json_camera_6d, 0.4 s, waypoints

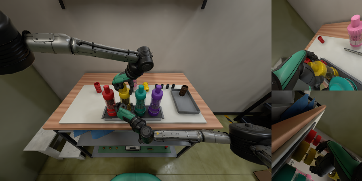R -61 83 539, -1 -57 82, -100 1 -1, 50, tips 16 14 124, 24 78 125, 7 78 125, -10 43 56, -22 42 51. L -58 1 473, 0 74 67, 89 30 -33, 50, tips 15 -13 124, 25 -77 125, 6 -80 125, -10 -43 57, -22 -42 51. Base. Head 0 38. Camera 520, 0 -74 -67
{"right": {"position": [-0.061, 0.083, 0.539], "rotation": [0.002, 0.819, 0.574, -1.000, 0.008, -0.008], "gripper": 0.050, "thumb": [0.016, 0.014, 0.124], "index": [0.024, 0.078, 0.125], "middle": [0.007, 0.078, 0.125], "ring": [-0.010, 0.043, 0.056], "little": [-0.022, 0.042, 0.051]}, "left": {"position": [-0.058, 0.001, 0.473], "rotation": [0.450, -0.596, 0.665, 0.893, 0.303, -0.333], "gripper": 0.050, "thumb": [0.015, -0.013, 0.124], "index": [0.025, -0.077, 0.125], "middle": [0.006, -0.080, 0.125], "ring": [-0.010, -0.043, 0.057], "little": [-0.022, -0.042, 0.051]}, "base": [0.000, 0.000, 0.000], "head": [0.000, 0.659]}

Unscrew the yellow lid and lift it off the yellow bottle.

{"right": {"position": [-0.061, 0.083, 0.540], "rotation": [0.004, 0.820, 0.573, -1.000, 0.010, -0.008], "gripper": 0.035, "thumb": [0.016, 0.026, 0.122], "index": [0.023, 0.072, 0.124], "middle": [0.007, 0.072, 0.124], "ring": [-0.010, 0.043, 0.056], "little": [-0.021, 0.041, 0.051]}, "left": {"position": [-0.057, -0.034, 0.441], "rotation": [0.453, -0.592, 0.666, 0.891, 0.303, -0.337], "gripper": 0.035, "thumb": [0.019, -0.057, 0.110], "index": [0.022, -0.054, 0.119], "middle": [0.006, -0.055, 0.118], "ring": [-0.010, -0.043, 0.056], "little": [-0.022, -0.041, 0.052]}, "base": [0.000, 0.000, 0.000], "head": [0.000, 0.659]}
